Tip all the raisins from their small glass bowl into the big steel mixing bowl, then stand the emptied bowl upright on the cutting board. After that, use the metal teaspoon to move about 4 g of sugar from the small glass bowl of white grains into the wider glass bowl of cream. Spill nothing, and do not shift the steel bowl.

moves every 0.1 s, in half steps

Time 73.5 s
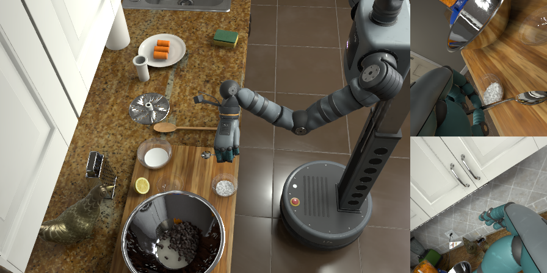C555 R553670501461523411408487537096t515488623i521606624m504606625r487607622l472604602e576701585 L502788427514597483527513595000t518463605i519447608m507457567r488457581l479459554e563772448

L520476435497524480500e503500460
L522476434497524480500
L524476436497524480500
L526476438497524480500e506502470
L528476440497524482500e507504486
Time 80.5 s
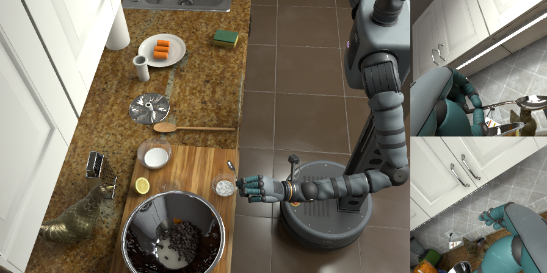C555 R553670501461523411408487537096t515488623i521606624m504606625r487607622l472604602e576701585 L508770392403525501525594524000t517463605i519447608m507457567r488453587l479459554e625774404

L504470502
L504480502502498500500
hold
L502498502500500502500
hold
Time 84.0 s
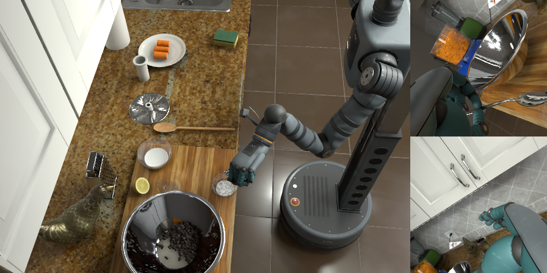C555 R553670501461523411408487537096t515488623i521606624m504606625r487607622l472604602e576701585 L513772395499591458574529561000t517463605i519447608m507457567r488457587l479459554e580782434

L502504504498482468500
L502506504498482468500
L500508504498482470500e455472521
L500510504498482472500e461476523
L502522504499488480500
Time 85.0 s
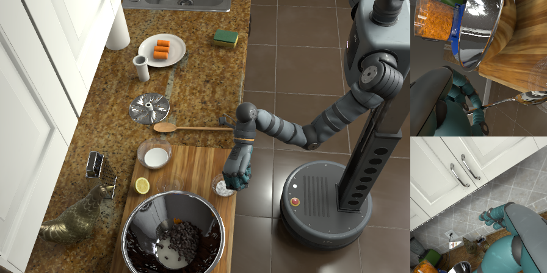C555 R553670501461523411408487537096t515488623i521606624m504606625r487607622l472604602e576701585 L514779396535585459567508574000t517463605i519447608m507457567r488457587l479459554e569776438

L502516502500506504500
L502530502500510506500
L504534502500510506500
L504532502500508506500
L504528502
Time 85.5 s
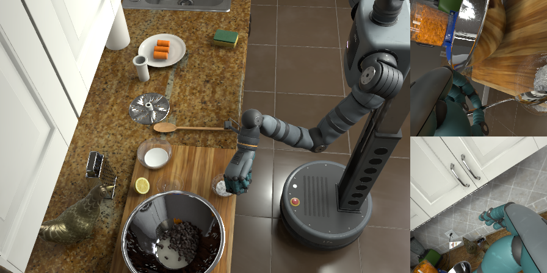C555 R553670501461523411408487537096t515488623i521606624m504606625r487607622l472604602e576701585 L514787396528586457572511569000t517463605i519447608m507457567r488457587l479459554e575780438

L502522502502502502500
L498520498506500504500
L498518496512498505500
L496516494519498509500
L491512493519498513500e497496486
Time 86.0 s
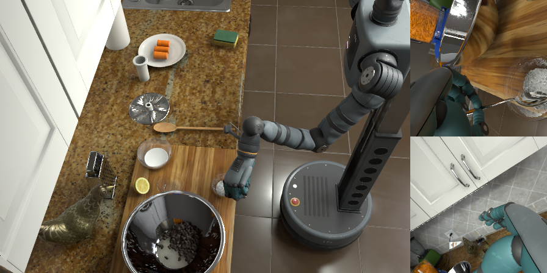C555 R553670501461523411408487537096t515488623i521606624m504606625r487607622l472604602e576701585 L512792396523592467571507570000t517463605i519447608m507457567r488457587l479459554e576781439

L489512491517500515500e504498476
L491512491515504517500e511502483
L491512493513510521500
L492510495508512524500
L494506496500514528500
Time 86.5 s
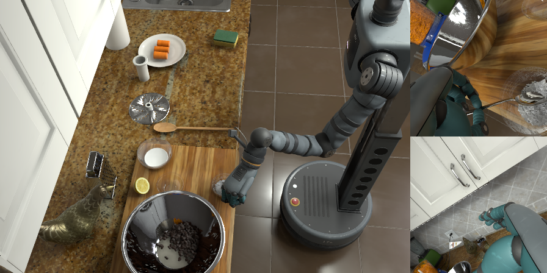C555 R553670501461523411408487537096t515488623i521606624m504606625r487607622l472604602e576701585 L509796394506597477573511567000t517463605i519447608m507457567r488457587l479459554e581783435

L498502498494516530500e555522484
L500500498492518531500e564518474
L500500498492518533500
L498500500492516533500
L500502500492516531500
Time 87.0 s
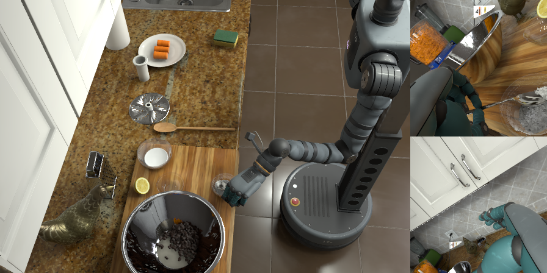C555 R553670501461523411408487537096t515488623i521606624m504606625r487607622l472604602e576701586 L506796393471591472576540552000t517463605i519447608m507457567r488457587l479459554e598788432

L500502500492516533500
L500500500492514535500
L502500498494512534500
L502502498496512532500e542500491
L504504498502510530500e537498484
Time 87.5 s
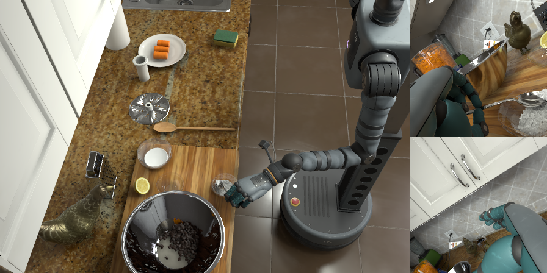C555 R553670501461523411408487537096t515488623i521606624m504606625r487607622l472604602e576701586 L505797393442577473565564540000t517463605i519447608m507457567r488457587l479459554e612789431

L506504500510506527500
L510506499521502519500
L512504501531500510500
L514490499528498504500
L516478499520498499500
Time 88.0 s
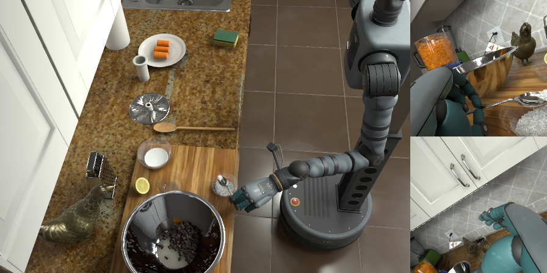C555 R553670501461523411408487537096t515488623i521606624m504606625r487607622l472604602e576701585 L507797393432573488558563552000t517463605i519447608m507457567r488457587l479459554e617789429

L514472501514498497500
L510472501510500497500
L506482500506500500500
hold
hold
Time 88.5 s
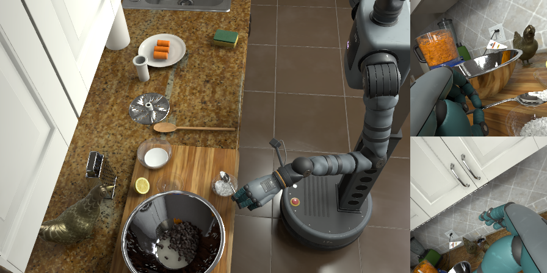C555 R553670501461523411408487537096t515488623i521606624m504606625r487607622l472604602e576701585 L509792393433574493558557558000t517463605i519447608m507457567r488457587l479459554e618788426

hold
hold
hold
L485498509
L467498518
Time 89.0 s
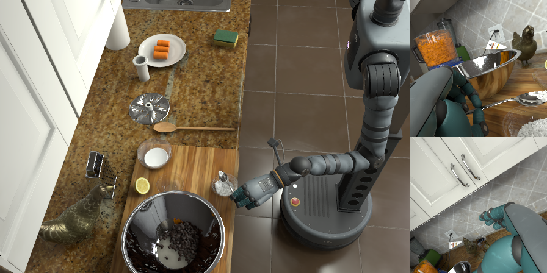C555 R553670501461523411408487537096t515488623i521606624m504606625r487607622l472604602e576701585 L506792394433574494558557558000t517463605i519447608m507457567r488457587l479459554e616788427

L457498523500500498500
L456498525e451502513
L456496525e451500515
L456498525e451500519
L456498525
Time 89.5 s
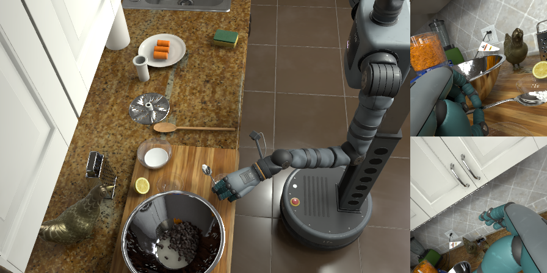C555 R553670501461523411408487537096t515488623i521606624m504606625r487607622l472604602e576701585 L493792401434575493559557558000t517463605i519447608m507457567r488457587l479459554e603789431

L455498523500500498500
L454498525e451494511
L454498525e454490505
L455496523500498500500e454488507
L455496523e454486507
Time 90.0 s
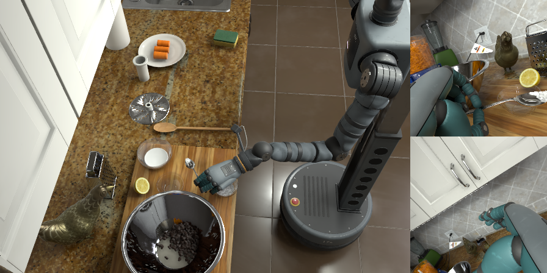C555 R553670501461523411408487537096t515488623i521606624m504606625r487607622l472604602e576701585 L479792407435576493559556558000t517463605i519447608m507457567r488457587l479459554e591787434

L456498525e454486505
L455496523500500500500e454484509
L455496523e452480507
L454498525e454478505
L456498525500500498500e453476509
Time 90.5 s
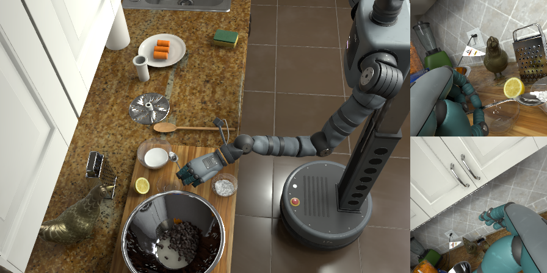C555 R553670501461523411408487537096t515488623i521606624m504606625r487607622l472604602e576701585 L466792413436576493559555558000t517463605i519447608m507457567r488457587l479459554e579782436

L456498525e453474511
L456496525e453470509
L457494523496500498500e455468511
L467488520484502497500e460470509
L477484518472502494500e470474502
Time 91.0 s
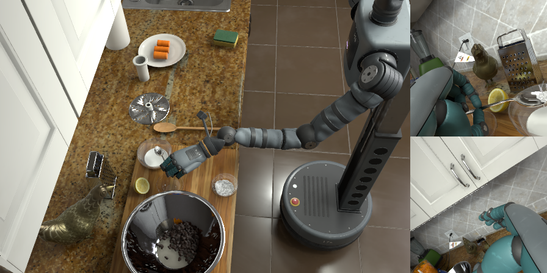C555 R553670501461523411408487537096t515488623i521606624m504606625r487607622l472604602e576701585 L454790419438577487562558553000t517463605i519447608m507457567r488457587l479459554e568775438

L489484511466502494500e480482499
L497482508464504494500
L501482508463504492500
L499482508463504492500
L497484510465504492500
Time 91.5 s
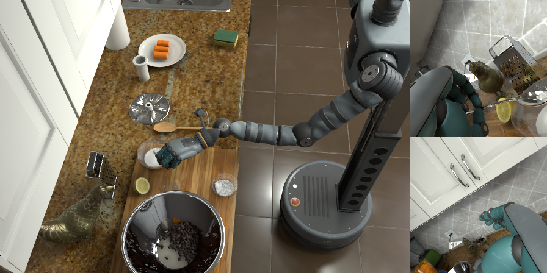C555 R553670501461523411408487537096t515488623i521606624m504606625r487607622l472604602e576701585 L452786421443573462567568529000t517463605i519447608m507457567r488457587l479459554e565772438

L497484512465506492500
L495482516463508492500
L495484516465508490500
L495484518465508490500
L493484518465510490500
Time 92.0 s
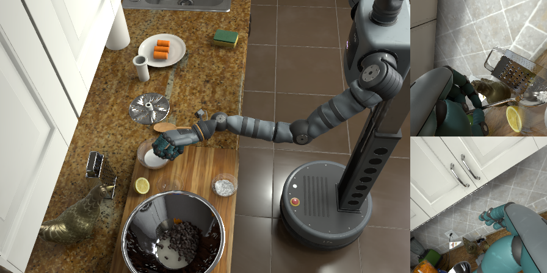C555 R553670501461523411408487537096t515488623i521606624m504606625r487607622l472604602e576701585 L451782424445563445574567503000t517463605i519447608m507457567r488457587l479459554e562770439

L493486518465510490500
L495484516465508490500
L495484514469508492500
L497488512475506492500
L500492506486504495500
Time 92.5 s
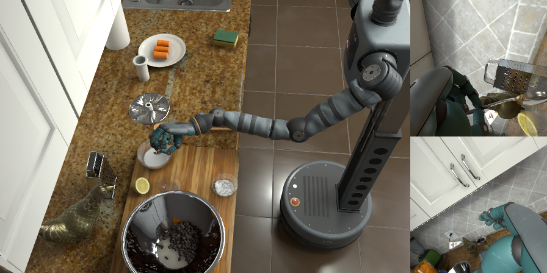C555 R553670501461523411408487537096t515488623i521606624m504606625r487607622l472604602e576701585 L448778428446549431579557478000t517463605i519447608m507457567r488457587l479459554e560767439

L504494502498502500500
L509484491512496505500
L517470481524490506500
L536468474526482502500
L558476468522476495500
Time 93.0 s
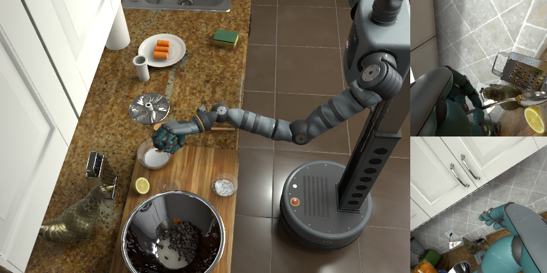C555 R553670501461523411408487537096t515488623i521606624m504606625r487607622l472604602e576701585 L453773424451558435579561494000t517463605i519447608m507457567r488457587l479459554e561769438

L572486465517472487500
L578494463515470483500
L578498465513468483500e512510499
L578502465513468481500
L580504463513468481500
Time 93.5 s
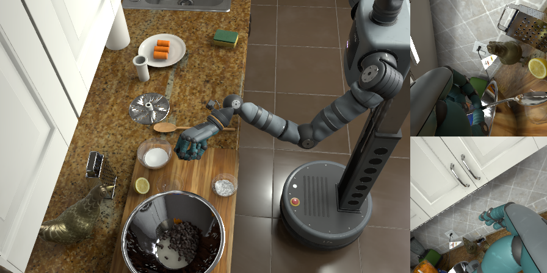C555 R553670501461523411408487537096t515488623i521606624m504606625r487607622l472604602e576701585 L475772414479572434585547525000t517463605i519447608m507457567r488457587l479459554e566774437

L580506463515468481500
L580508461515468481500
L578510463513468481500
L578514463513468481500
L578516463513468481500
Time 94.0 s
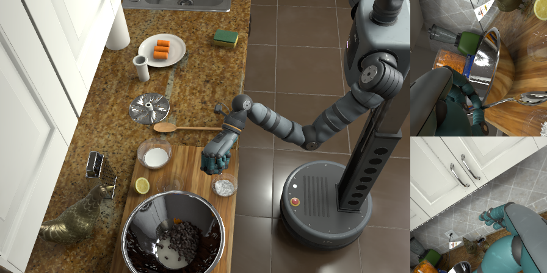C555 R553670501461523411408487537096t515488623i521606624m504606625r487607622l472604602e576701585 L497776404510582443580528554000t517463605i519447608m507457567r488457587l479459554e569776438

L578518461513468481500
L574520463513470483500
L560518470509476485500
L543514479507484489500
L523508490504490494500
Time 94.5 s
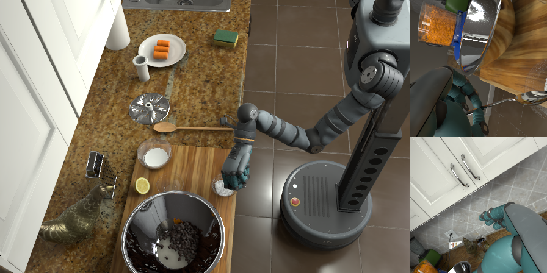C555 R553670501461523411408487537096t515488623i521606624m504606625r487607622l472604602e576701585 L513781397532584455569512572000t517463605i519447608m507457567r488457587l479459554e572777436

L510502497
hold
hold
L502514500
L502530500
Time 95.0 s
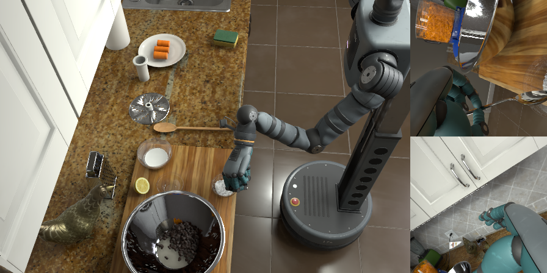C555 R553670501461523411408487537096t515488623i521606624m504606625r487607622l472604602e576701585 L514783396533583456568512572000t517463605i519447608m507457567r488457587l479459554e572778436

L502532502
L502526502
L502524500502500502500
L500522500504500504500
L496518496512498505500
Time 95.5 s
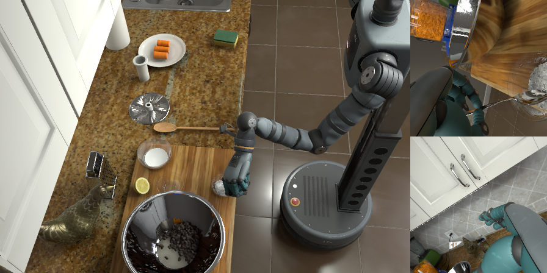C555 R553670501461523411408487537096t515488623i521606624m504606625r487607622l472604602e576701585 L513791396532585458568511573000t517463605i519447608m507457567r488457587l479459554e575780436

L493514492521496509500
L491512493523498513500
L491512493519504517500
L491512493513508521500
L491512493510510523500e523512488
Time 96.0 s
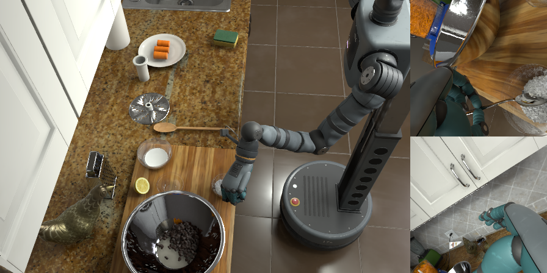C555 R553670501461523411408487537096t515488623i521606624m504606625r487607622l472604602e576701585 L510795395518595473568508573000t517463605i519447608m507457567r488457587l479459554e576781436

L492508495504512526500e535516480
L494504494500516530500e545520483
L496502498496518530500
L500502498492518533500
L500500500490516533500
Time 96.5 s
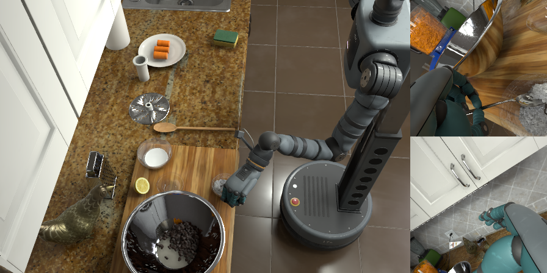C555 R553670501461523411408487537096t515488623i521606624m504606625r487607622l472604602e576701585 L507796393486594470574530561000t517463605i519447608m507457567r488457587l479459554e589786433

L500500500490516533500
L500502500492516533500
L500502498492516535500
L500500498492514535500e556506492
L502502498496512534500e553500484
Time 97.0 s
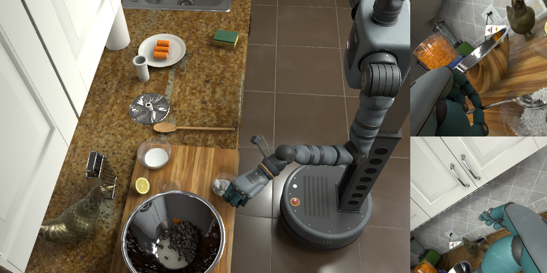C555 R553670501461523411408487537096t515488623i521606624m504606625r487607622l472604602e576701585 L505796393454582467567557547000t517463605i519447608m507457567r488457587l479459554e606790432

L502504500500512534500
L504504500506510532500e532500498
L510506499517504521500
L514504499529498510500
L514492499530496504500
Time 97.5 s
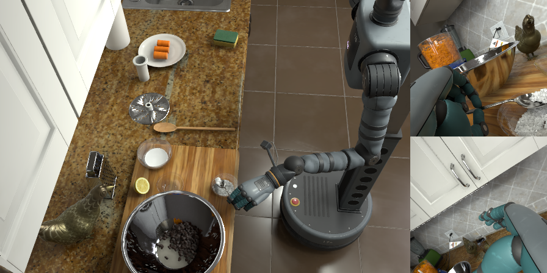C555 R553670501461523411408487537096t515488623i521606624m504606625r487607622l472604602e576701585 L506797393437575479557563552000t517463605i519447608m507457567r488457587l479459554e615789430

L516480499524498500500
L514472499516500499500
L512472501512500499500
L508482501
hold
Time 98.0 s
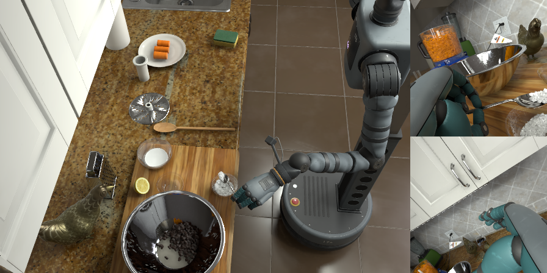C555 R553670501461523411408487537096t515488623i521606624m504606625r487607622l472604602e576701585 L508792393437577490557554562000t517463605i519447608m507457567r488457587l479459554e616788425

hold
hold
hold
hold
hold
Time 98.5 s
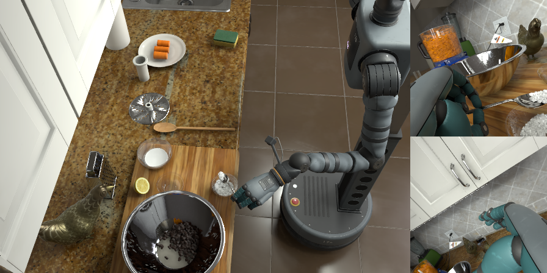C555 R553670501461523411408487537096t515488623i521606624m504606625r487607622l472604602e576701585 L508792393437577490557554562000t517463605i519447608m507457567r488457587l479459554e616788425

hold
L485498509e480500497
L467498516
L457498521500500498500
L456498525
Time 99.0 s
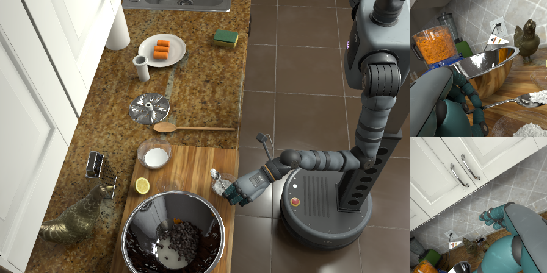C555 R553670501461523411408487537096t515488623i521606624m504606625r487607622l472604602e576701585 L501792396438578490557554562000t517463605i519447608m507457567r488457587l479459554e610788426

L456498527502500500500
L456498525
L456498525500502500500
L454498525500502498500
L454498525
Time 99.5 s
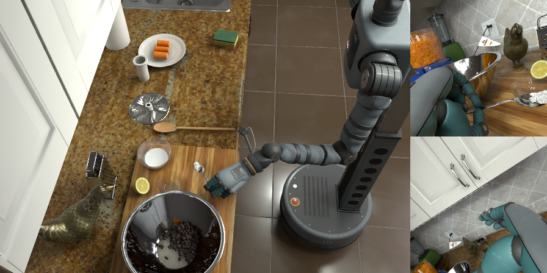C555 R553670501461523411408487537096t515488623i521606624m504606625r487607622l472604602e576701585 L487792403439578491558553562000t517463605i519447608m507457567r488457587l479459554e597788431

L456496525502500500500
L456496525
L455498523
L456498525e456482505
L456498525502500500500e458480495
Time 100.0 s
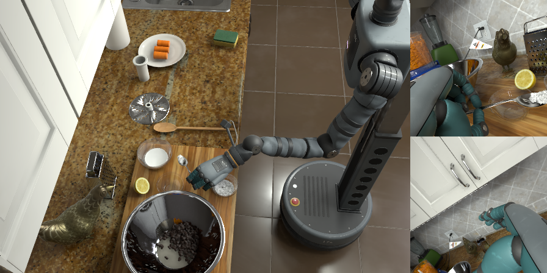C555 R553670501461523411408487537096t515488623i521606624m504606625r487607622l472604602e576701585 L474792410439579492559552562000t517463605i519447608m507457567r488457587l479459554e584785435

L455498523e454478503
L455498523500502498500
L456496525500502498500e455474511
L456496525e454472505
L455496523e454470507
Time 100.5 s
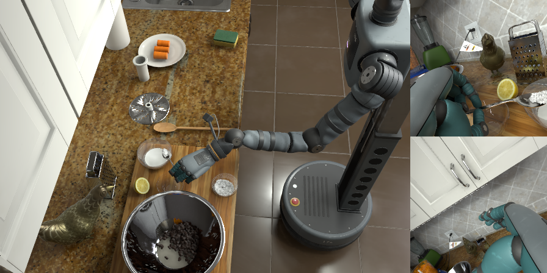C555 R553670501461523411408487537096t515488623i521606624m504606625r487607622l472604602e576701585 L461792416440580493560551562000t517463605i519447608m507457567r488457587l479459554e573778437

L457496523498500500500e456468507
L467490522486502497500e462468505
L479484517472504494500e470474506
L489482513465504492500e478482507
L497482510463504492500
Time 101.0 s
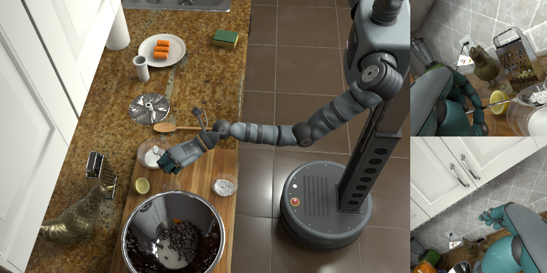C555 R553670501461523411408487537096t515488623i521606624m504606625r487607622l472604602e576701585 L453789420443580480563558551000t517463605i519447608m507457567r488457587l479459554e564772438

L500482506464504494500
L500482506464504494500
L499484510463504492500
L497484512463506492500
L495484516465508492500
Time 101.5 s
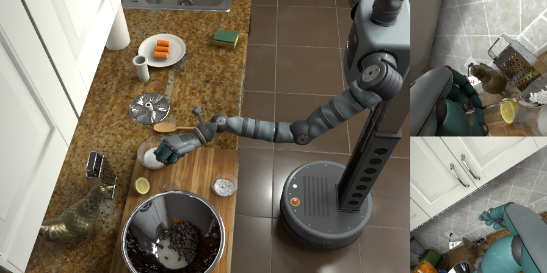C555 R553670501461523411408487537096t515488623i521606624m504606625r487607622l472604602e576701585 L452784422447571453570568523000t517463605i519447608m507457567r488457587l479459554e562770439

L493482516465508490500
L493484518465508490500
L493484518465508490500
L493484518465510490500
L495484516465510490500
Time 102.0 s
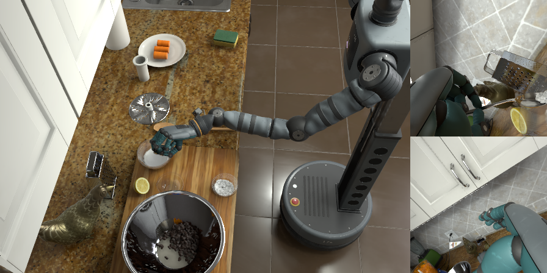C555 R553670501461523411408487537096t515488623i521606624m504606625r487607622l472604602e576701585 L449780426449559437577564497000t517463605i519447608m507457567r488457587l479459554e560767440

L497486514469508492500
L497490512476506494500
L499494508486504495500
L504494500498500498500
L509482491514496505500
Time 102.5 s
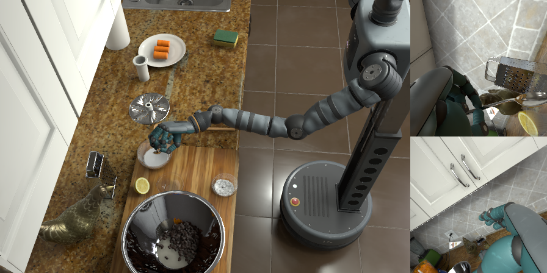C555 R553670501461523411408487537096t515488623i521606624m504606625r487607622l472604602e576701585 L448777428449550430580558484000t517463605i519447608m507457567r488457587l479459554e558766441

L519470481525490508500
L538468473524482502500
L558476468522476495500
L570484465517472487500
L576492465515470483500
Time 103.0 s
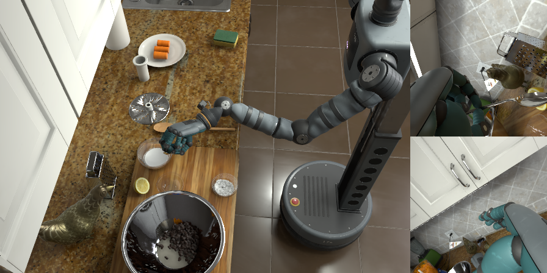C555 R553670501461523411408487536096t515488623i521606624m504606625r487607622l472604602e576701585 L460772421462564433581558509000t517463605i519447608m507457567r488457587l479459554e562770439

L578500465515470481500
L580502463513468481500e508506499
L580504463513468481500e506504498
L578506461513468481500
L578508463513468481500
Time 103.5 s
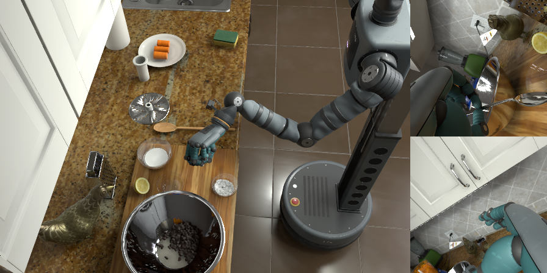C555 R553670501461523411408487537096t515488623i521606624m504606625r487607622l472604602e576701585 L484773410496577437582539542000t517463605i519447608m507457567r488457587l479459554e566774439

L578510463513468483500
L578512463513468481500
L578514461513468481500
L578516461513468483500
L576520463513470483500
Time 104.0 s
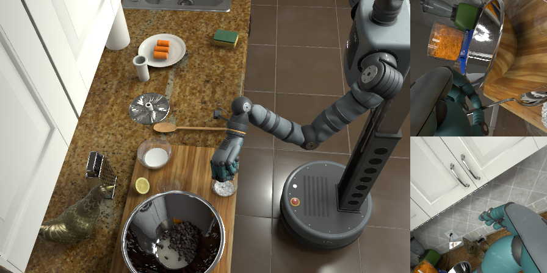C555 R553670501461523411408487537096t515488623i521606624m504606625r487607622l472604602e576701585 L506778400525583450571519568000t517463605i519447608m507457567r488457587l479459554e568775438

L560518470511476485500
L543514479507482489500
L523508488504490494500
hold
hold
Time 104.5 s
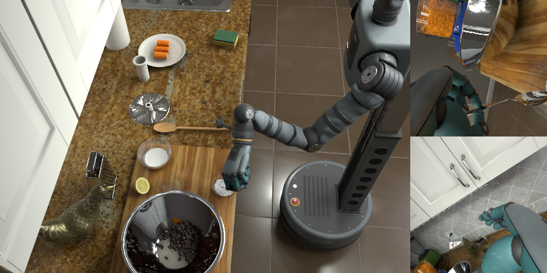C555 R553670501461523411408487537096t515488623i521606624m504606625r487607622l472604602e576701585 L514781396536583458564511576000t517463605i519447608m507457567r488457587l479459554e570776436

L502498502498500500500
hold
L504502500
L504514500500502500500
L502528500500506502500
